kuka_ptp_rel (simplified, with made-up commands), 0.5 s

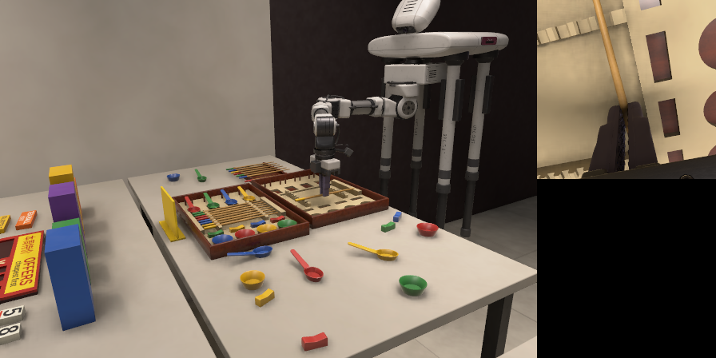R joints 23 93 -93 72 -86 89 -120, 848 135 47, 0 -1 -100, 19 98 -1, 6. Torso joints 580. Base. Camera 1748 1029 492, -57 -77 -30, -79 61 -4

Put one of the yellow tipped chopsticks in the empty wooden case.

PTP_REL {A1 0.00, A2 -0.83, A3 -0.63, A4 0.15, A5 -0.58, A6 -0.85, A7 0.15}
GRIP(20.5)
